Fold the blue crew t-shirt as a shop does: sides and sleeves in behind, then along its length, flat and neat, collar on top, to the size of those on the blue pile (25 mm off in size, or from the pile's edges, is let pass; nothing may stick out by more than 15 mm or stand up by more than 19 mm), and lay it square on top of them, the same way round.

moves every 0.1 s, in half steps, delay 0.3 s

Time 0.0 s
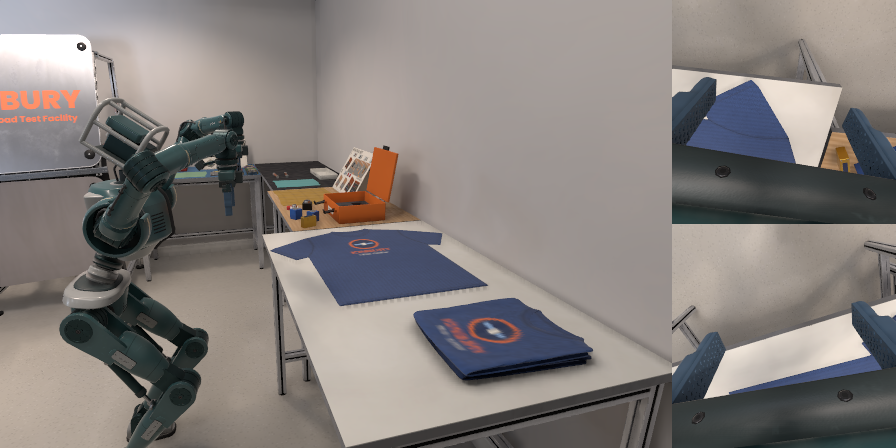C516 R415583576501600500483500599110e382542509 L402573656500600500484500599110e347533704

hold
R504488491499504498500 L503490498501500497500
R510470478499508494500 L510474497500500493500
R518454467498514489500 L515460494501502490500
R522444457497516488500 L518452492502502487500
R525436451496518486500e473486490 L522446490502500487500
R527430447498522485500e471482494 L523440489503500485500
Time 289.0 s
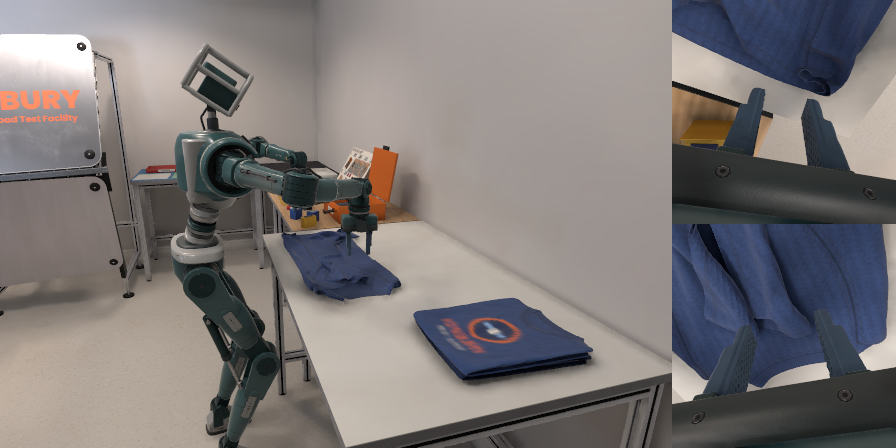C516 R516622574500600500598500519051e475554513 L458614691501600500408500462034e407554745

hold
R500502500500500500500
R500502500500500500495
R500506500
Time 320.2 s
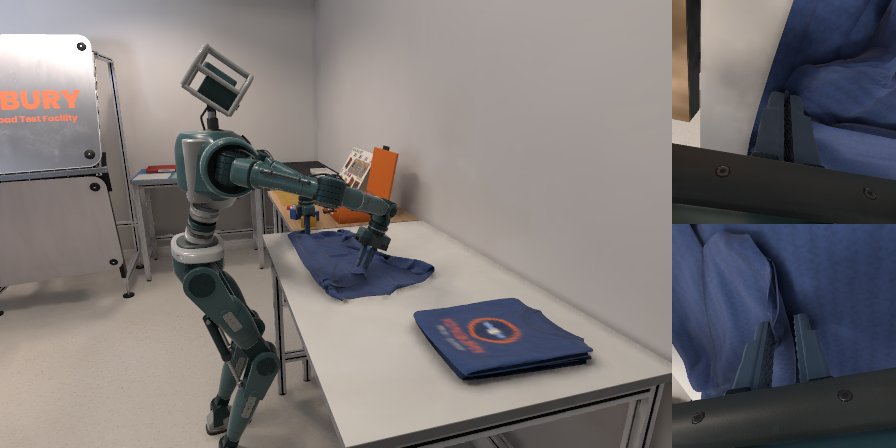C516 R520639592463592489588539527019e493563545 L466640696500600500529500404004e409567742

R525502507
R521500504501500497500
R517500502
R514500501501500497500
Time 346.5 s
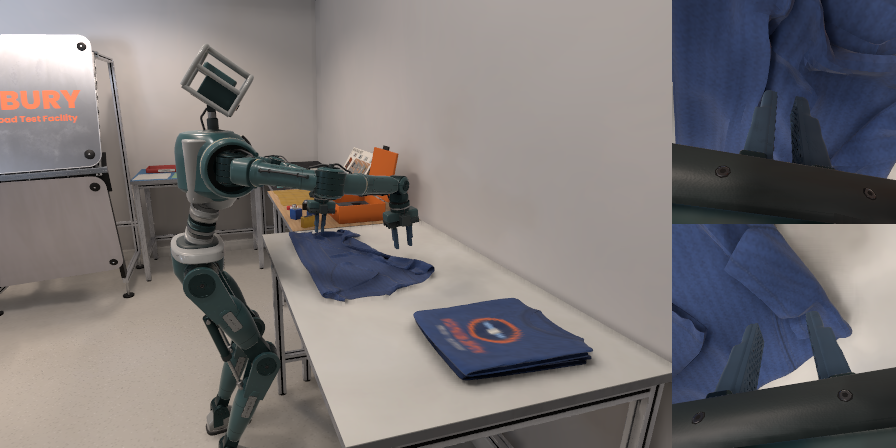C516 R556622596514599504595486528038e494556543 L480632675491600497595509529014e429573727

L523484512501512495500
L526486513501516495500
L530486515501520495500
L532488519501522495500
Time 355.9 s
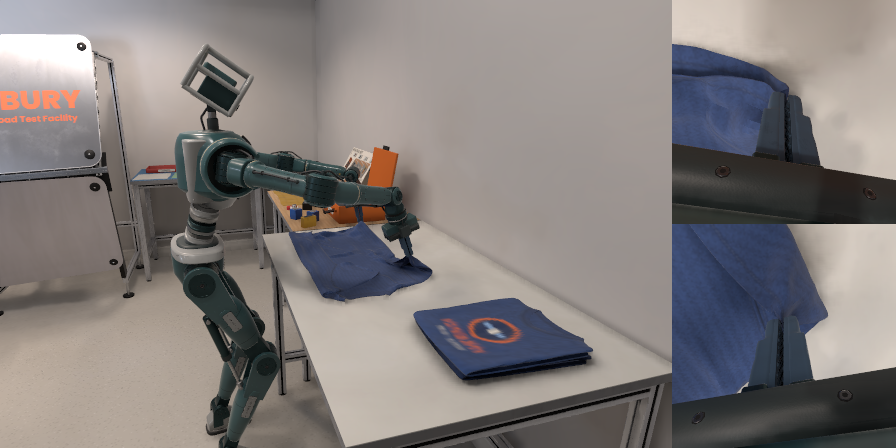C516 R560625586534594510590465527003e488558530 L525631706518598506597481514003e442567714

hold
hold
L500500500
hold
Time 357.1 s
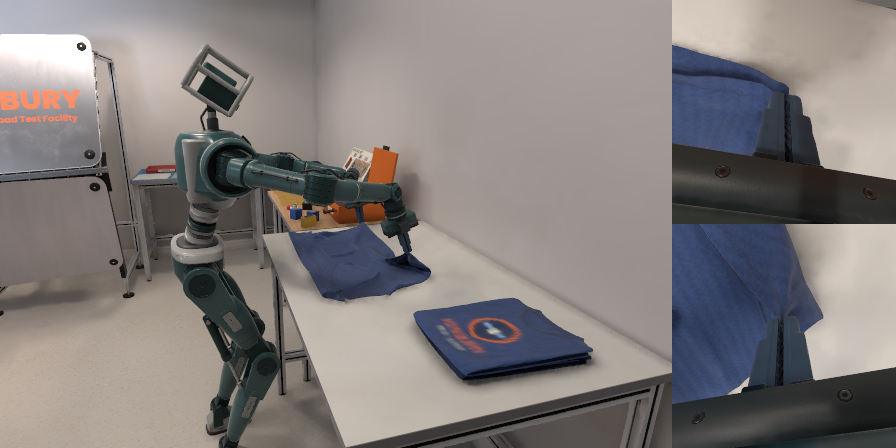C516 R559623586533594510590466527003e487557529 L527634710521598506594478524003e441569714

L508510514
L506508510499498498500
L503504505
hold
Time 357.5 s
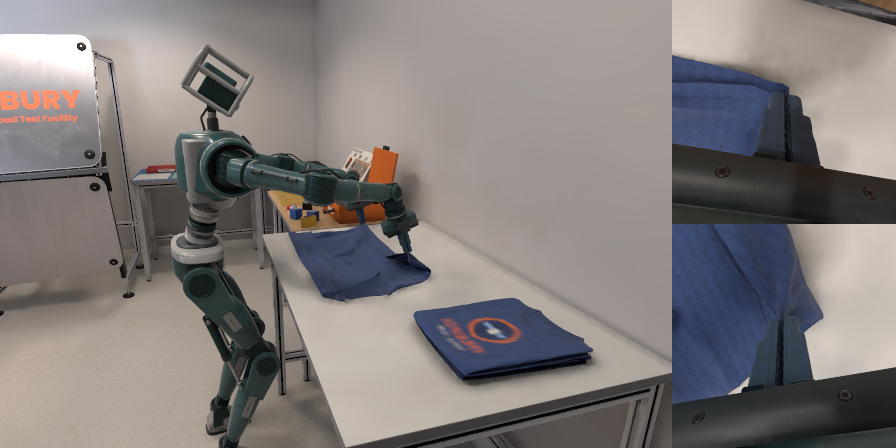C516 R559623586533594510590466527003e487557529 L528636713523597507593476527003e442569713

hold
hold
hold
R485494497 L497490499
R471488494 L495482499
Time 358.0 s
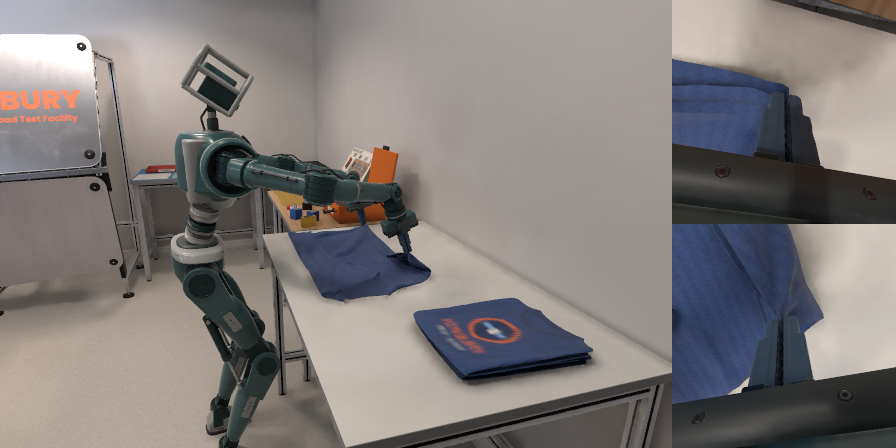C516 R559623586533594510590466527003e487557529 L529637714524597507593475527003e442570712

R465486492 L492478498
R466486494 L489480497
R466488494e487484478 L489480497
R466490494e485486479 L489482497e490488519
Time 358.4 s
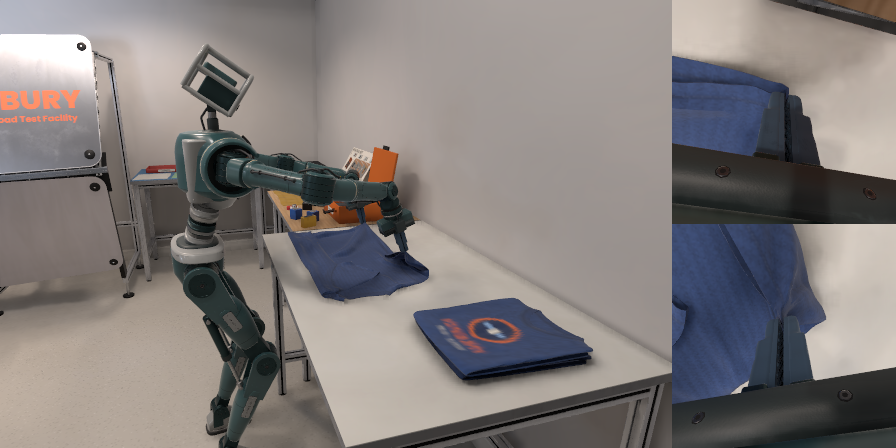C516 R555621585533594510590466527003e486556527 L528635714524597507593475527003e442569713

R465492495 L488484495
R465494495 L486484496
R465496492 L485486497
R466496494 L485488497
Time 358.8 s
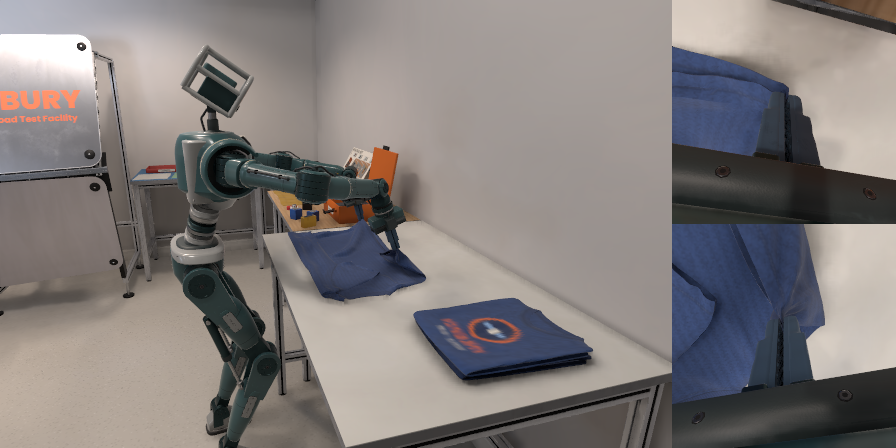C516 R548619584533594510590466527003e483554522 L526630713524597507593475527003e439567718

R467498496 L484490493
R467500496 L483490494
R466502494 L481490495
R465502495 L478490494
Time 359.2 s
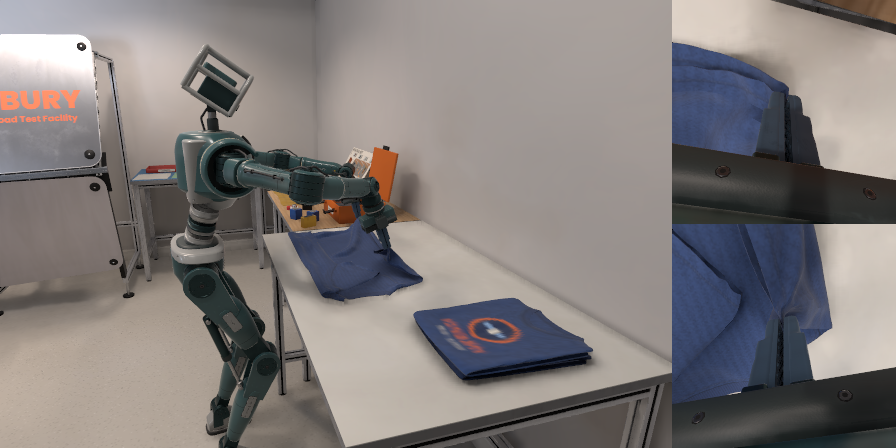C516 R540618583533594510590466527003e479554517 L522628712524597507593475527003e436565722

R466502497 L477492492
R467500496 L475492493
R467502496 L475492493
R467502496 L473492493
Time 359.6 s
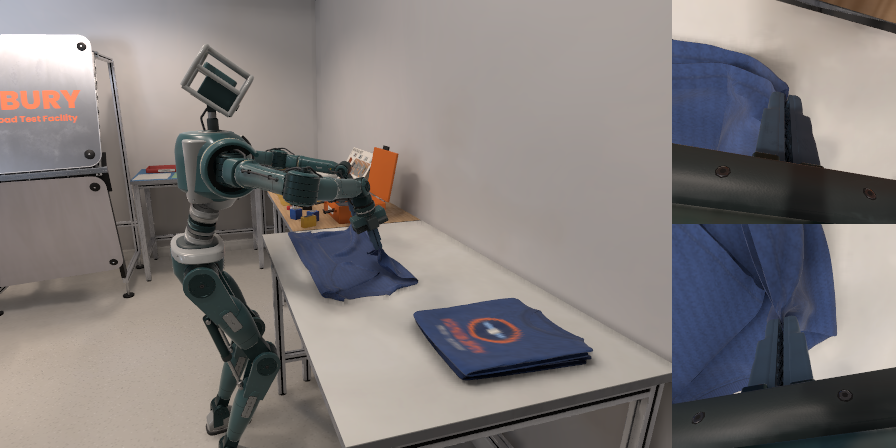C516 R533618582533594510590466527003e476553513 L518625711524597507593475527003e433565726

R468504498 L472494491
R467504499 L470496492
R466506497 L470498492
R470506497 L470498492
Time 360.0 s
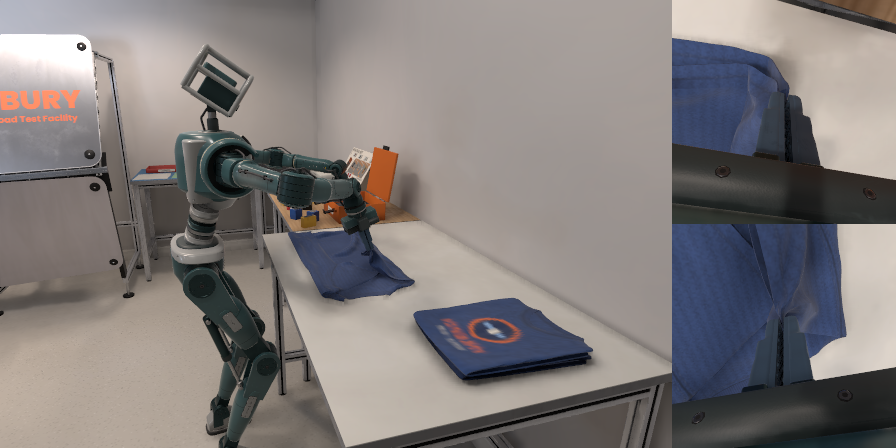C516 R525618581533594510590466527003e472553510 L512623709524597507593475527003e428564731

R483504498 L481498495
hold
hold
R500500500
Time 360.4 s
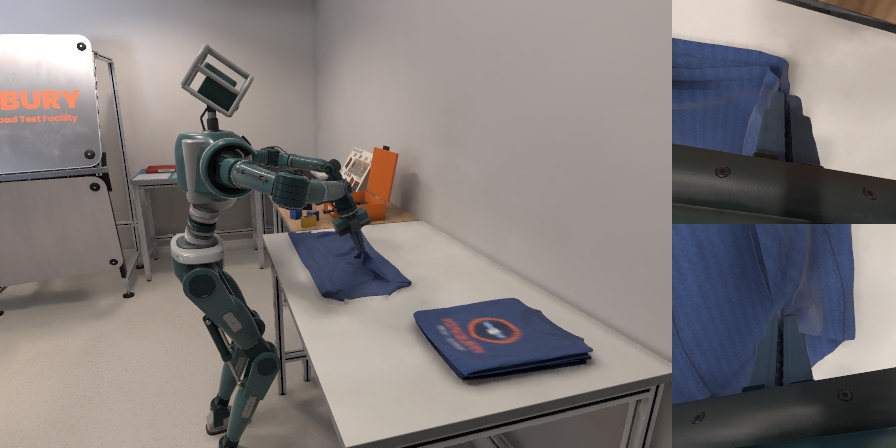C516 R519619580533594510590466527003e470554508 L506623708524597507593475527003e425564734

L500500500
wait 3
R487504498 L489504497
R476508495 L478508494499498498500
R472510496 L473512493
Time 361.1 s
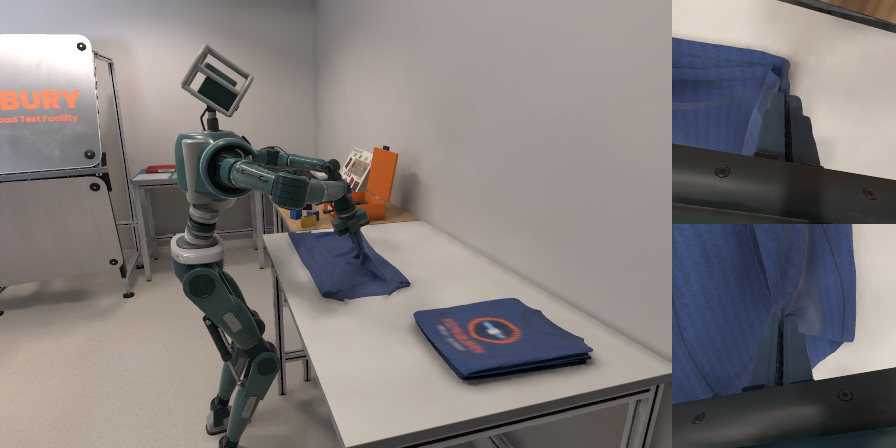C516 R519620580533594510590466527003e470554508 L506623708524597507593475527003e424564734

R472512496 L475512493501500497500
R475514496 L478512494
R475512496 L480512493
R476512495 L480514493
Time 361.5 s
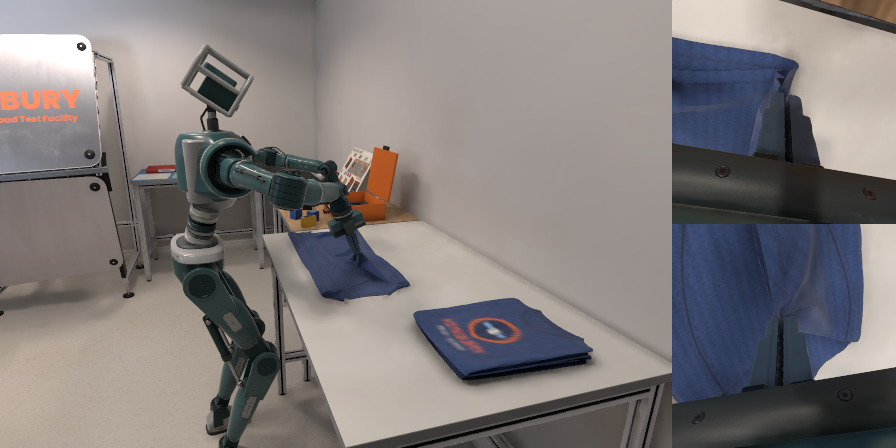C516 R515621580533594510590466527003e468554506 L502624707525597507592474528003e422565736

R476514495 L481514495501500497500
R477516497 L482514497
R477516497 L484514496501500497500
R479516496 L484516496
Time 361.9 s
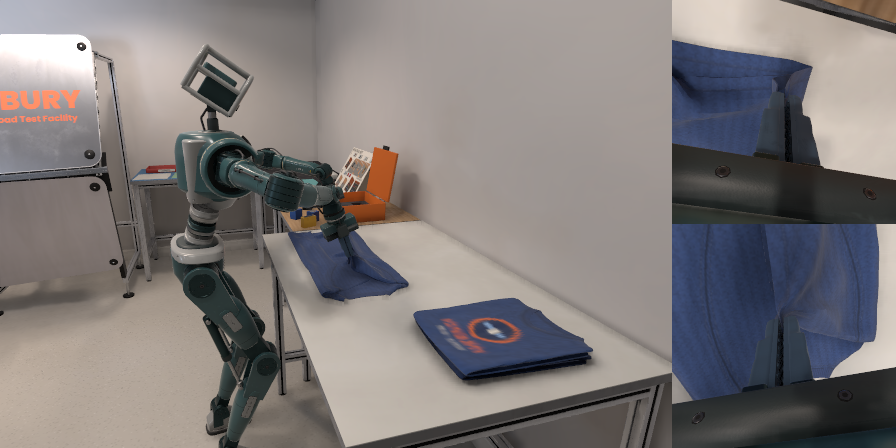C516 R509624579533594510590466527003e466554505 L498627705525596508592474528003e418566738

R481516495 L484516496501500497500
R481518495 L486516496
R482520497 L486518496501500497500
R483520498 L487520498
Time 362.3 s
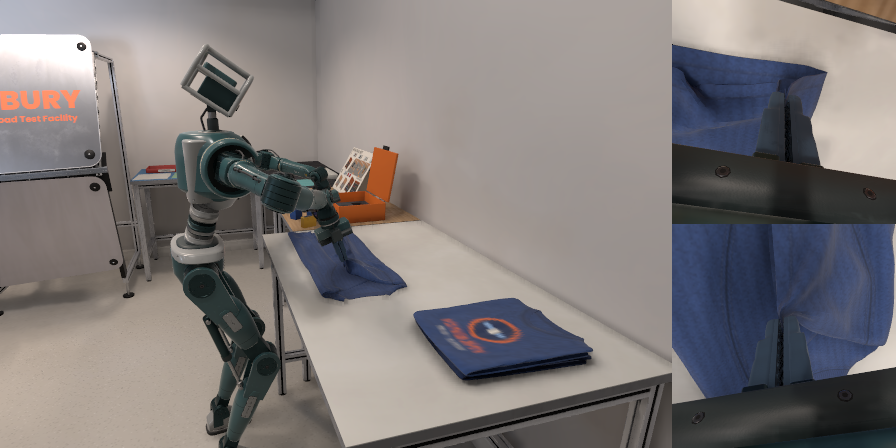C516 R504628578533594510590466527003e464555503 L493631704528596508592471528003e415568739

R485518497 L489518497501500497500
R490512499 L495510499
hold
hold
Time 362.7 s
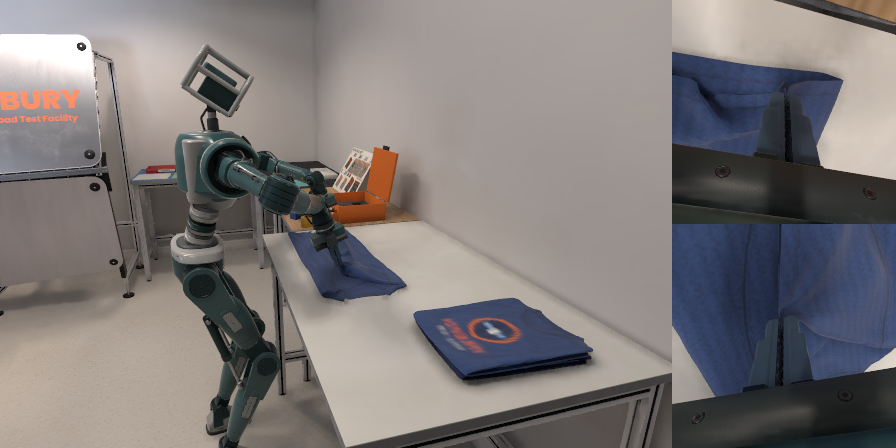C516 R501632577533594510590466527003e463556503 L491634704529595509591470527003e413569740

hold
hold
R497504499 L497504499
R493508500 L495506499501500497500
R488512500502500499500 L492510498501500495500
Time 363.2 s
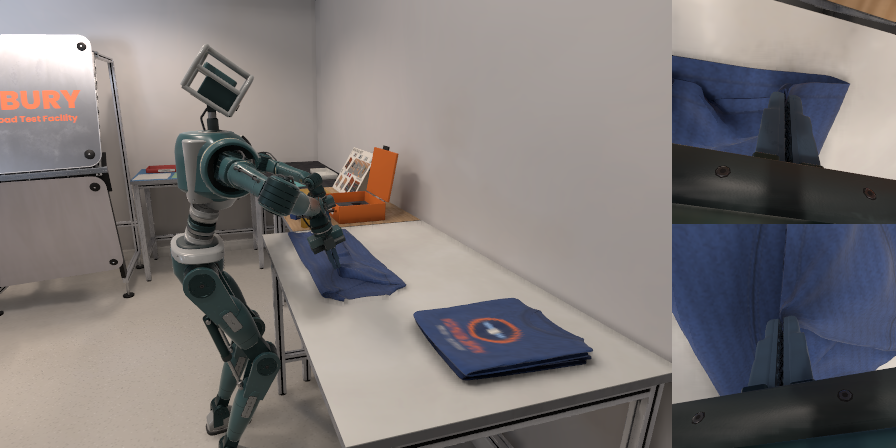C516 R500633577533594510590466527003e463556503 L490635704530595509591469527003e412570740

R486512499501500497500 L490510499501500495500
R484512500501500497500 L490512499
R484514500501500497500 L492512498501500497500
R488512500 L492512498501500495500
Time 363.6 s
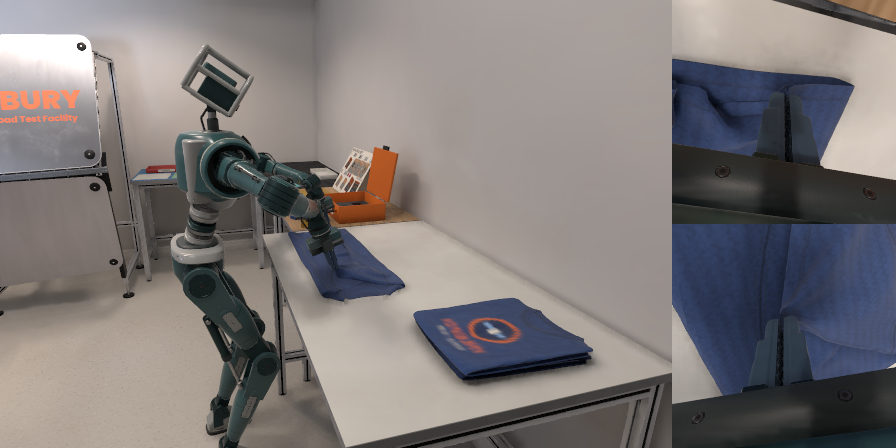C516 R498635577534594510590465527003e463556503 L489637703532594510590466527003e411571740

R491510501 L493508500
R494506501 L496504500
hold
hold
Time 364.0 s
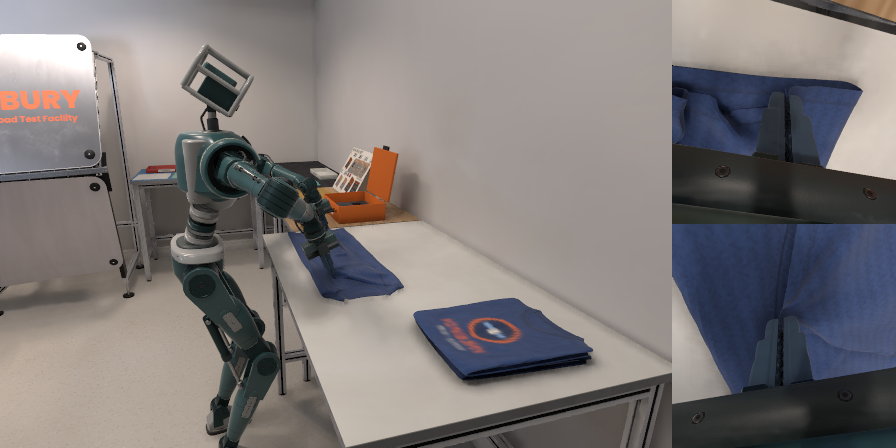C516 R495638577535593510589463527003e463557503 L487640703535593510589463527003e409572741

hold
R500498500500500500512 L500498500500500500512
R499498498 L499498498
L497498499
R495500499 L495500499
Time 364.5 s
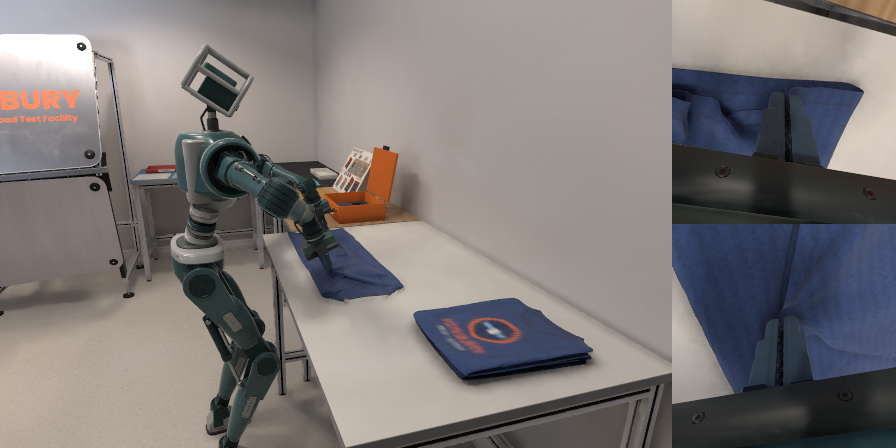C516 R494638577535593510589463527003e463558503 L487640703535593510589463527003e409572741

R490500499 L492500498
R485500497 L489502497499500503500
R479500496499500503500 L484502496499500505500e499492503
R476500495499500505500 L480502493498500508500
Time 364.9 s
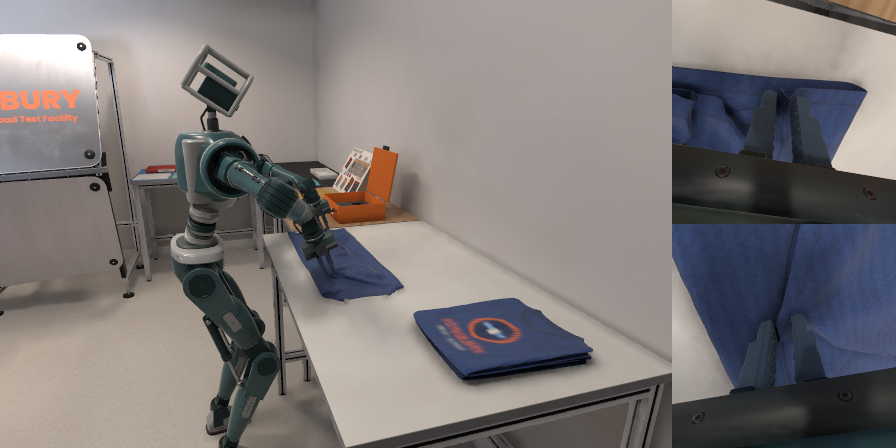C516 R494638577535593510589463527015e462557502 L486640702535593510589463527015e408572741

R479500496499500505500 L481500495498500508500
R485500497499500505500 L484500496498500508500
R492494498497500506500 L488494495498500508500
R497488499497500506500 L492488493498500508500
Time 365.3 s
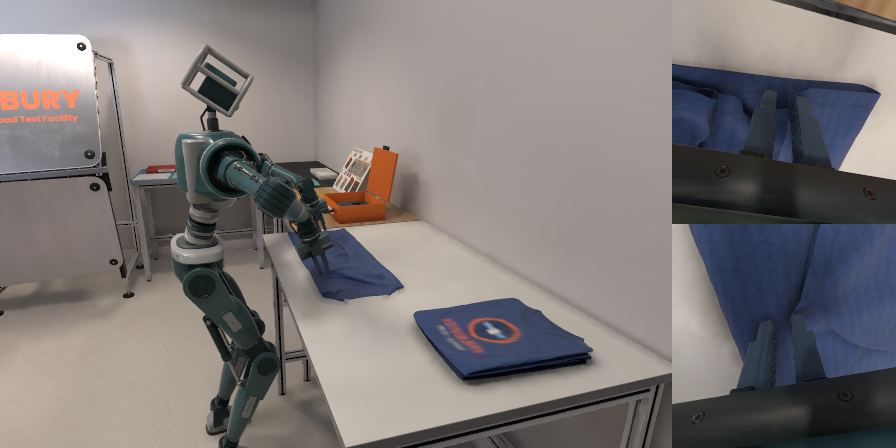C516 R489638576533594510590466527015e461557502 L482640701531595509591467527015e408571742

R500480500499500505500 L495480491498500508500
R502474499499500505500 L497474490496500509500
R502472499498500508500 L497472490496500509500
R503472498498500508500 L496476489499500510500
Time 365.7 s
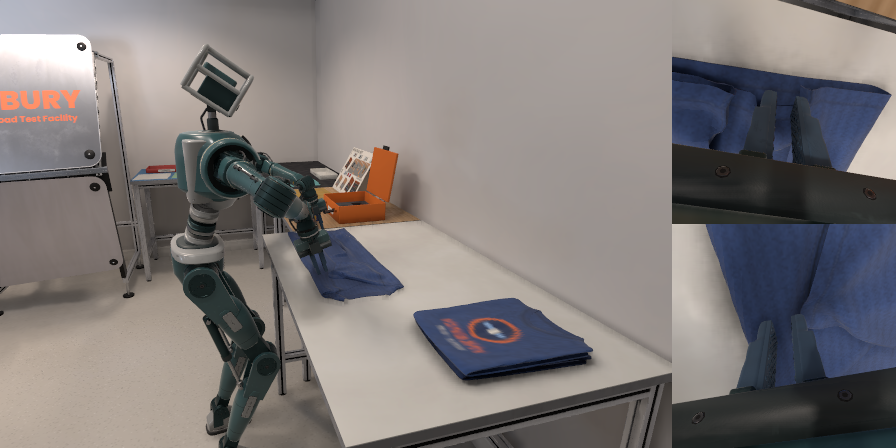C516 R487636575529595508591470528015e461557501 L480638700525596508592473528015e408570742

R508476498498500508500 L494482482496500509500
R514478496498500508500 L497486479495500507500
R523480496498500508500 L497490474493500508500
R534480494496500509500 L497490467493500508500
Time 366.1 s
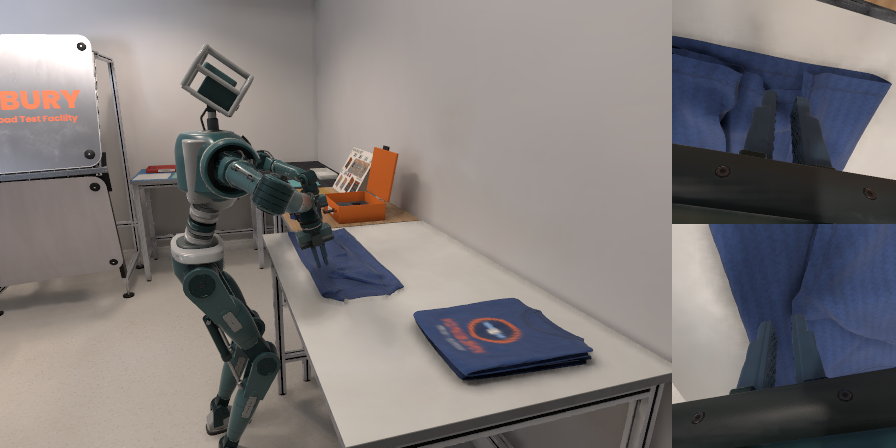C516 R488630575523597507593476528015e460555501 L479633698519598506594480528015e410568742

R543480494496500509500 L497490463491500508500
R550480494496500509500e522490510 L496492458488500507500
R556482493497500511500 L496496454488502507500
R556484493498500508500 L497496455490502506500
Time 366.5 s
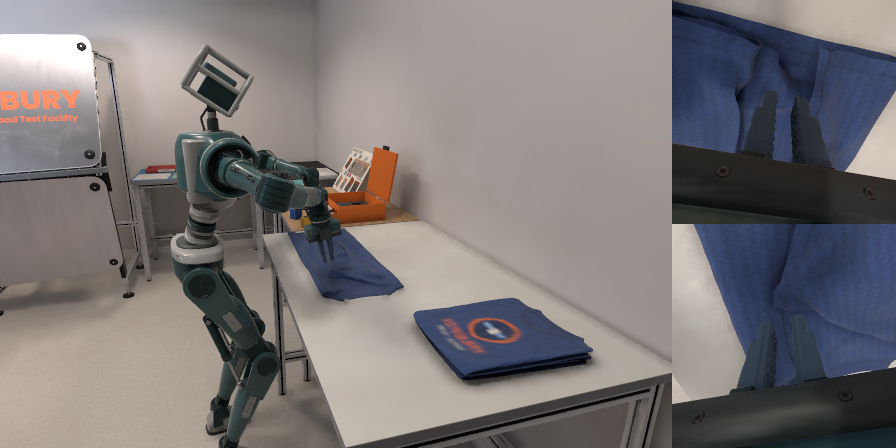C516 R494626574517598505594483528015e461554501 L478630691513599501595488529015e414568740

R535490496499500505500 L497498471493500504500
L498500489
hold
R500500500
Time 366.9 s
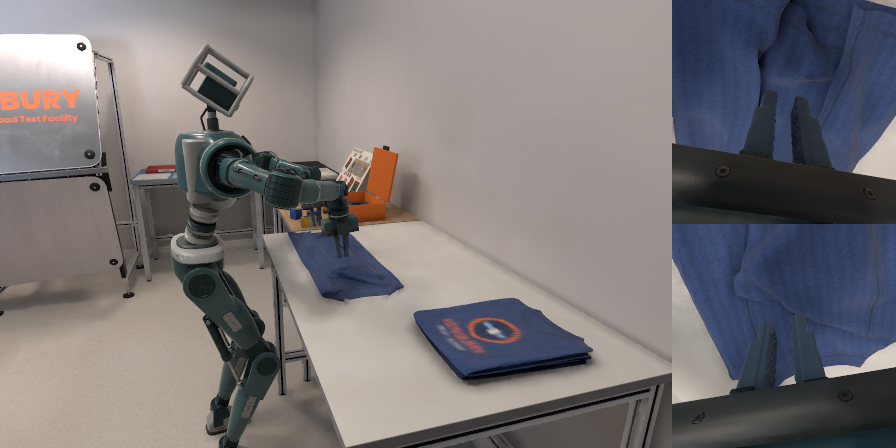C516 R505622573510599503595490528015e466553505 L477629682508599492596494529015e417569737

L501500497498500501508
L500506484496500500500
L501512469493500500500
L501518467490500499500
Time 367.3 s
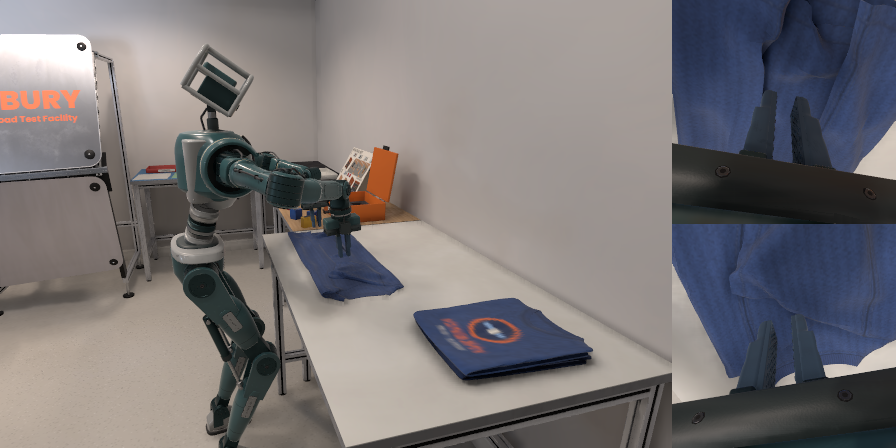C516 R506621573509600503595490529015e467553505 L477629682508599492596495529015e418570737

L501520474490500499500e502506496
L500520484492500498500e499506498
L499520491493502500500
L497524499492502498500
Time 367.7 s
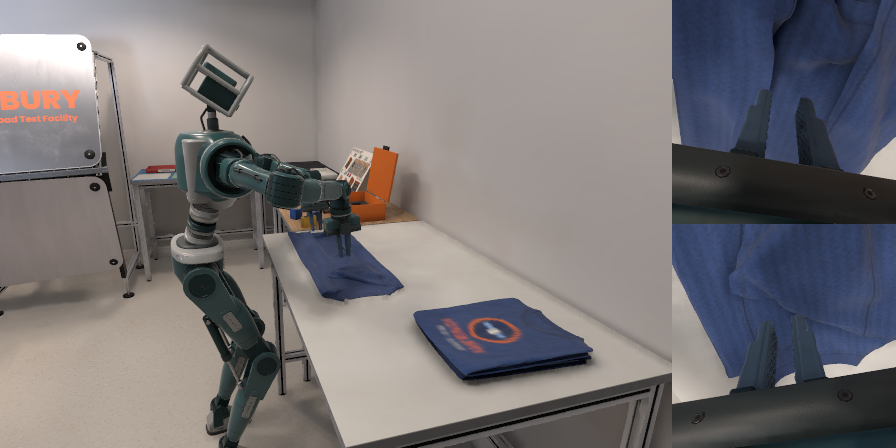C516 R506621573509600503595490528015e467553505 L477633675508599485596497529023e419572735

L496528509492500498500
L494528517495500499500
L493522520495500499500
L494512522
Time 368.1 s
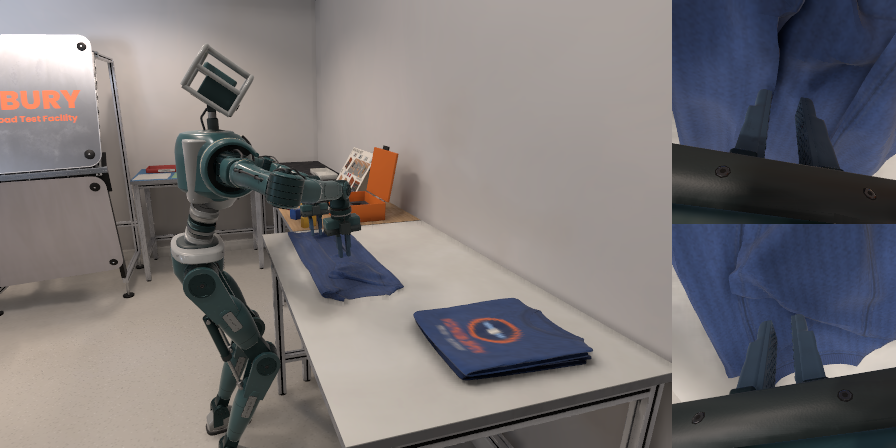C516 R506621573509600503595490528015e467553505 L477637674509598480596497529023e418574736

L493506525
L492502526
L491502528
L491502528
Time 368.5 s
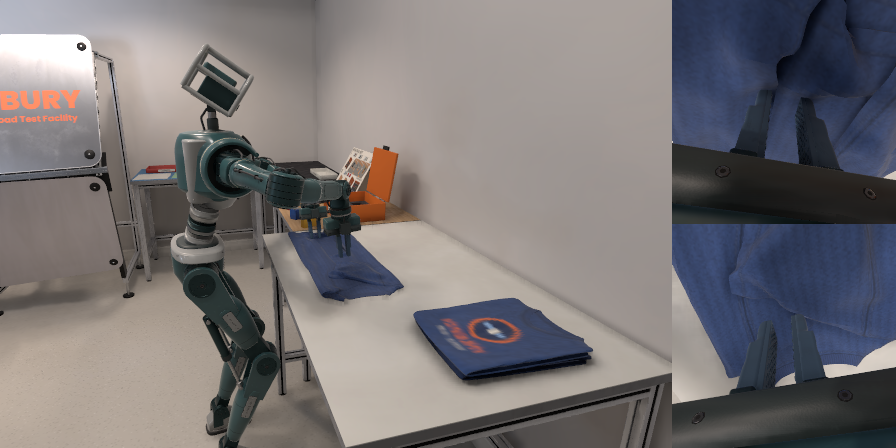C516 R506621573509600503595490528015e467553505 L476641679510597477596497529023e413576738

L490500531
L490500531
L491500528
L491502528
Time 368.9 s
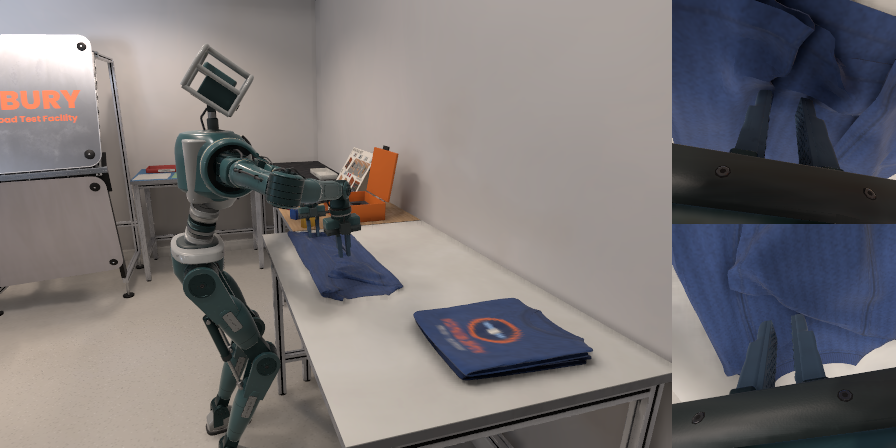C516 R506621573509600503595490528015e467553505 L474641686510597477596497529023e408575741

L492500530
L491500533503500501500
L491500533
L492500530503500501500
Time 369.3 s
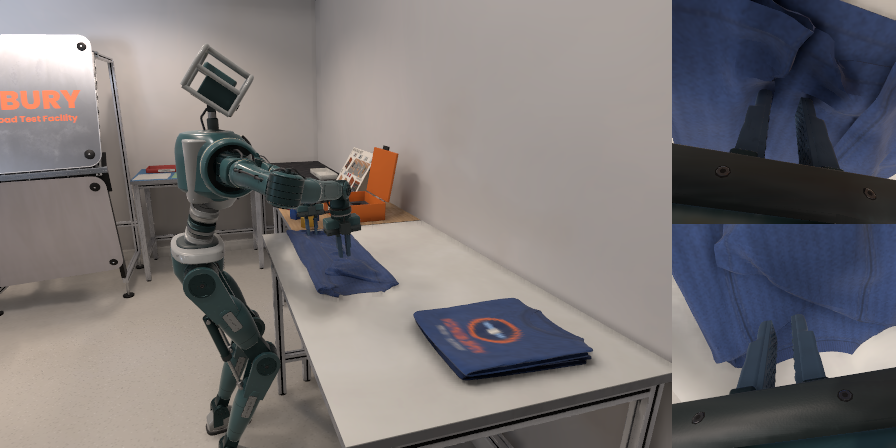C516 R506621573509600503595490528015e467553505 L472641692510597477596497529023e403573743

L493500527505500501500
L492502523505500501500
L494500517505500501500
L495494512505500501500
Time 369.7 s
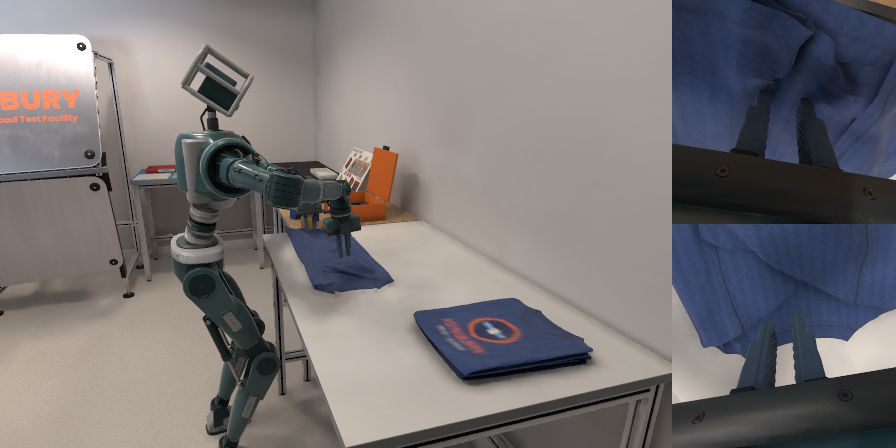C516 R506621573509600503595490528015e467553505 L470641698509597480596497529023e400572744

L497486506505500501500
L497476502508500502500
L496466500509500504500
L496458500509500504500
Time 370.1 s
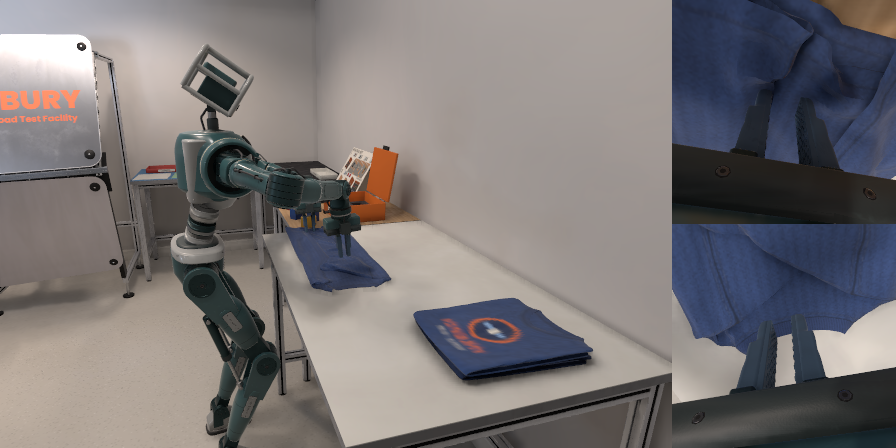C516 R506621573509600503595490528015e467553505 L469640701508598483596497529023e399571745

L496458500508500502500
L496474500505500501500
L497492499
hold
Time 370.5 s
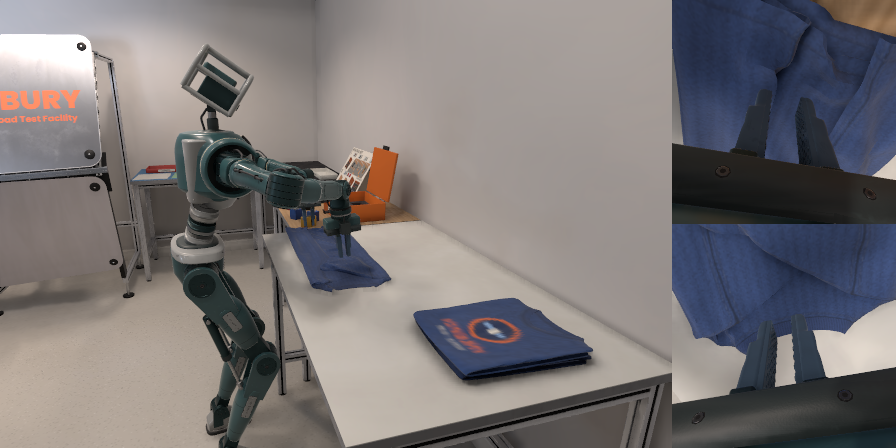C516 R506621573509600503595490528015e467553505 L468632702506599490596497529023e400568745

hold
L500500500
R501502497500500500540 L499498498500502500522
R505512493499500503540 L500494493503510498500e507488500
R509524488499500505540 L501490486505520497500
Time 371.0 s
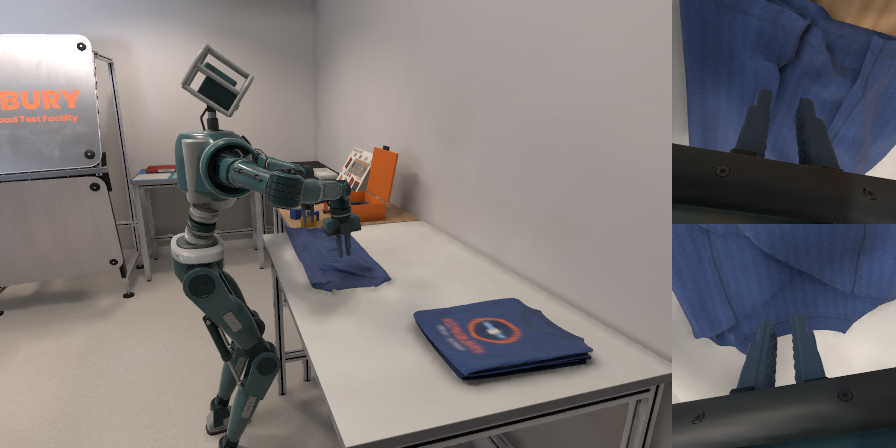C516 R506621573509600503595490528015e467553505 L467630701506599491596497529023e401567746

R512528484498500508540 L501488481505524497500
R512528484498500508540 L499490482506524499500
R509526488499500505540 L500490484508526498500
R507526489499500505540 L501490481505526497500
